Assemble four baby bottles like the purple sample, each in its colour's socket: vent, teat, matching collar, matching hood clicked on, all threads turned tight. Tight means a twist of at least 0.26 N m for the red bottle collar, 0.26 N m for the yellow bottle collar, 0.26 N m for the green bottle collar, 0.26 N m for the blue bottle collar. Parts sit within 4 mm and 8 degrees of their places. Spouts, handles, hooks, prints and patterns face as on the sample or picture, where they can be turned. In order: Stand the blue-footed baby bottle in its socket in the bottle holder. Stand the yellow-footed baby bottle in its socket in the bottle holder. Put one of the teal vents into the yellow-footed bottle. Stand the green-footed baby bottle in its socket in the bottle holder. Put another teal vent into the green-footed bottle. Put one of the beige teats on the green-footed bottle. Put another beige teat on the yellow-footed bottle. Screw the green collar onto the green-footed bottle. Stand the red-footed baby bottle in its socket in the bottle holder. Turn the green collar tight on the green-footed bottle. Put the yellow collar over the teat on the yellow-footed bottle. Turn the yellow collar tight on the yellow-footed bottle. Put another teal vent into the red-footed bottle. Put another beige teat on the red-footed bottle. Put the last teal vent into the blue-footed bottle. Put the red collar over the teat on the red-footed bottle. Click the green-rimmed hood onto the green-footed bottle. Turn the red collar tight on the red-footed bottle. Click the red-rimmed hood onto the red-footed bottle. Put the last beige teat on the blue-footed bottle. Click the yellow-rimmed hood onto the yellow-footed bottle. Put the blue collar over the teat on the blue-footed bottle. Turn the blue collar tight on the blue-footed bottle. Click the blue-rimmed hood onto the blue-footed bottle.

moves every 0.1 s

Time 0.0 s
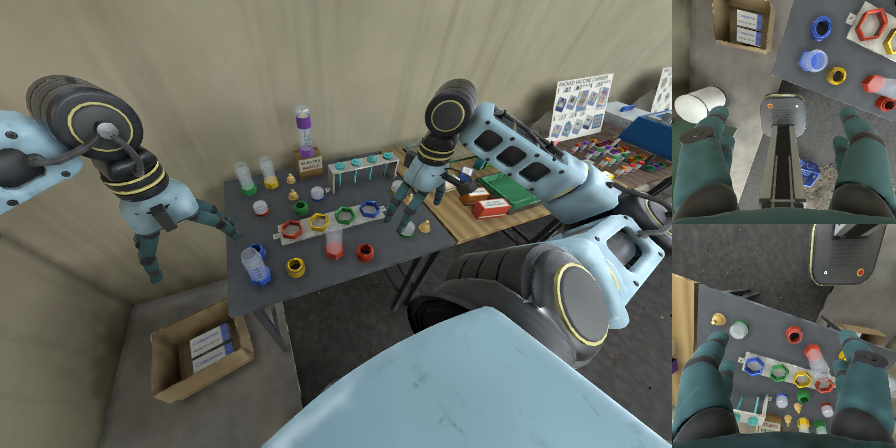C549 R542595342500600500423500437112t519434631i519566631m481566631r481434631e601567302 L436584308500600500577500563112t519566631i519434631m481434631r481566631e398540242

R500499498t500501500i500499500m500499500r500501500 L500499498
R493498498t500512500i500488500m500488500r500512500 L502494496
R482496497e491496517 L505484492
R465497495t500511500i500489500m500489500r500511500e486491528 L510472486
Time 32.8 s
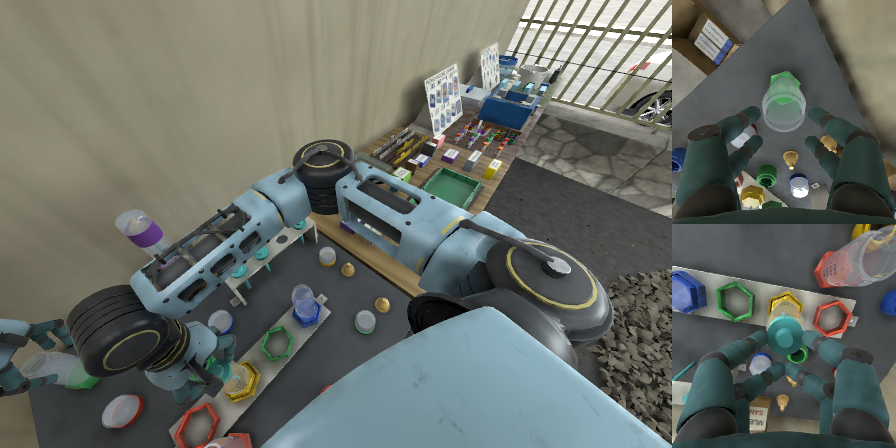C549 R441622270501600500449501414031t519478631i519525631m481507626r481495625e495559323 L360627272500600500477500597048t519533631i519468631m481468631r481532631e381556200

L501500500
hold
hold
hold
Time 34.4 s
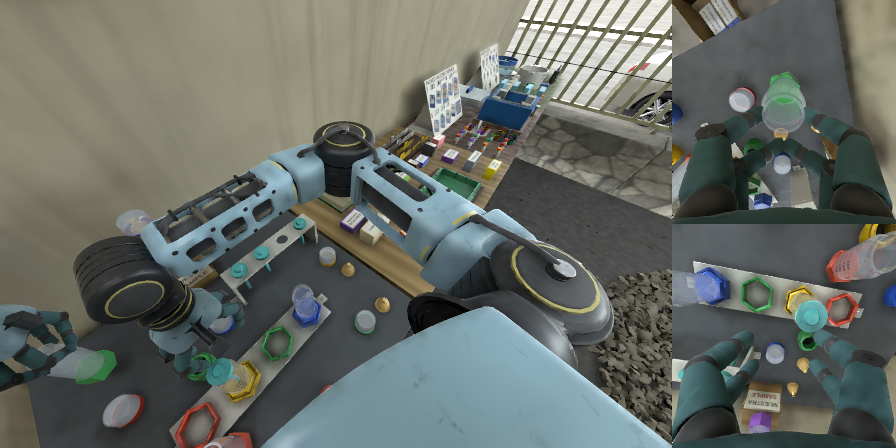C548 R444612279501600500449501414061t519461631i519539631m481537631r481463631e501554329 L372617275500600500455500589034t519524631i519474631m481494626r481506625e381552199

R519498568r500499500 L570486515500475500500
R519501569e547498523 L571489514500475500500
R519502568 L572492513500476499500
R519503569 L572493514500476499500
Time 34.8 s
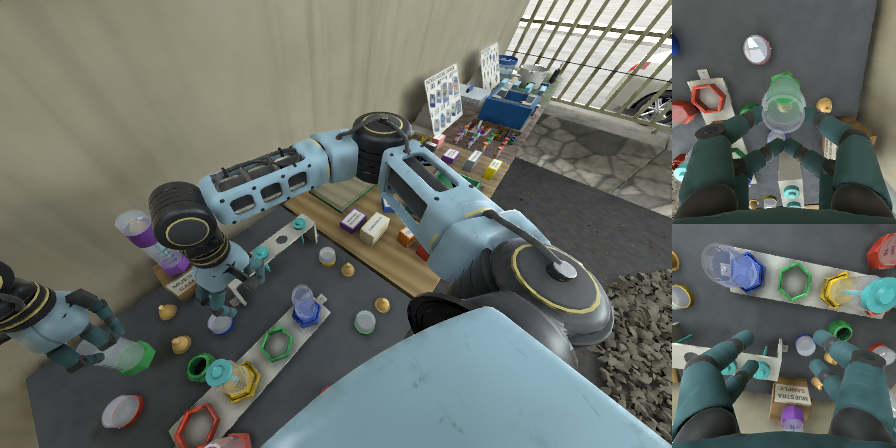C549 R450612303501600500449500414061t519461631i519539631m481538631r481462631e516554337 L397613280499600500430499572034t519524631i519474631m481494626r481506625e381550204

R519504569501500500500 L573495514500476499500e506492535
R519506569 L573496515500475499500
R519506569 L573498514500475499500
R519507569 L572499514500475499500
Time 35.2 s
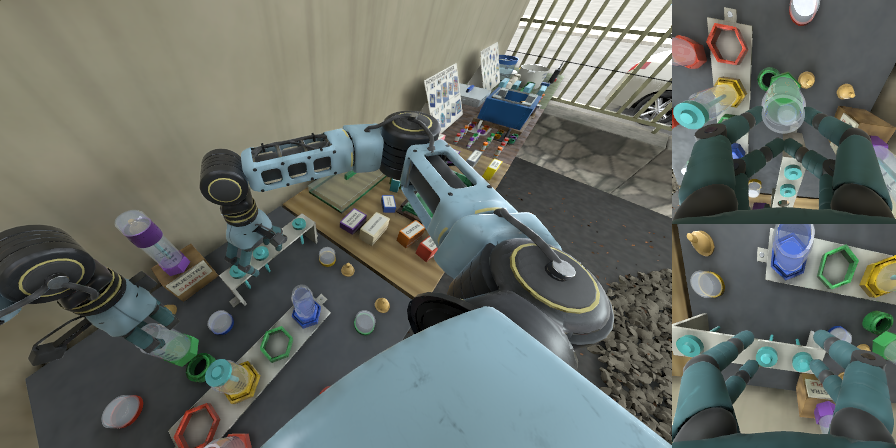C549 R454613322501600500449500414061t519461631i519539631m481538631r481462631e528555340 L416612284499600500415499553034t519524631i519474631m481494626r481506625e383548215

R519507568 L572500514500476499500
R519508568 L572501514500476499500
R519509568501500501500e517501502 L572502514500476499500
R518510567 L571504514500475499500
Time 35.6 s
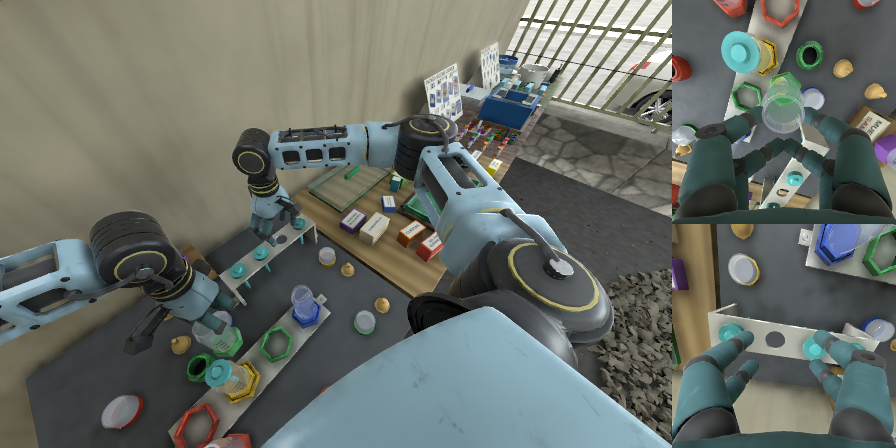C549 R461616347500600499450500414061t519461631i519539631m481538631r481462631e536556341 L441613289499600500403499526034t519524631i519474631m481494626r481506625e390547231

R517511562 L566506512500475499500
R515512554 L558507510501476499500
R511512539 L543508507501481499500
R506510525 L528508505501486500500
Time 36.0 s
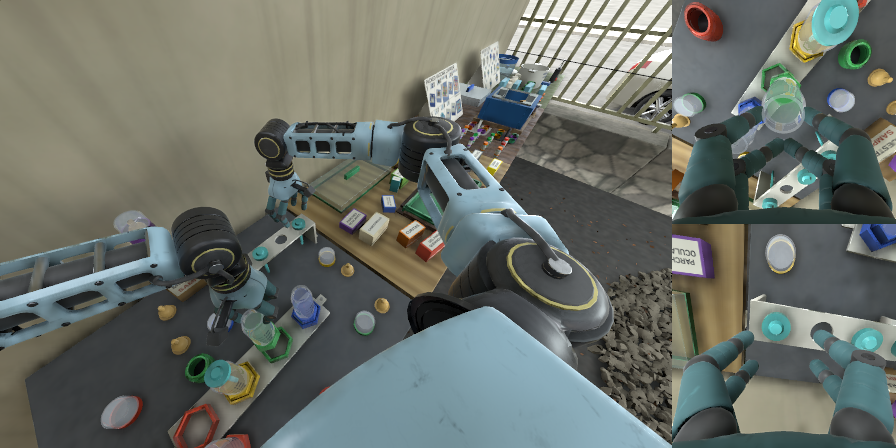C549 R465620363500600499450499414061t519461631i519539631m481538631r481462631e538557341 L459615292499600500400499502034t519524631i519474631m481494626r481506625e399547244

R502507512 L515506502
hold
R500501500 L502501499500498499500
hold
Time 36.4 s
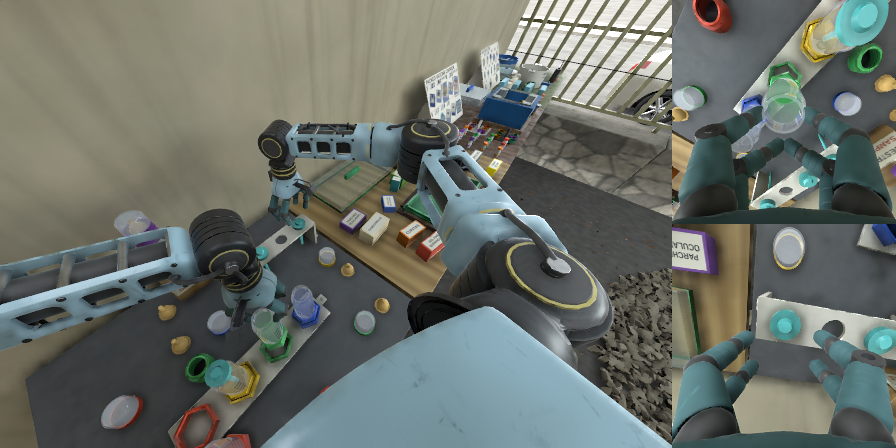C549 R465622366500600500450500414061t519461631i519539631m481538631r481462631e538558341 L461616293499600500400499497034t519524631i519474631m481494626r481506625e402548247

hold
hold
L500499498
hold
R498498497
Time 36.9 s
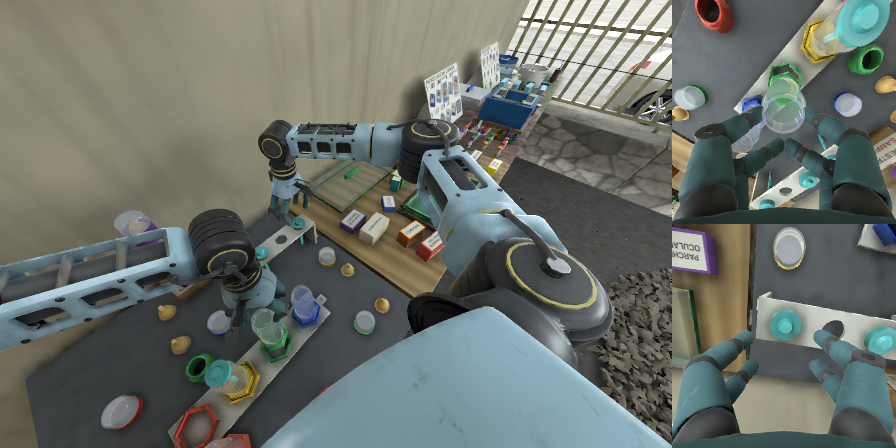C549 R465622366500600500449500414061t519461631i519539631m481538631r481462631e538558341 L461616293500600500400500496034t519524631i519474631m481494626r481506625e402548247

hold
hold
hold
hold
R500509498t500504500i500497500m500496500r500504500 L500504494
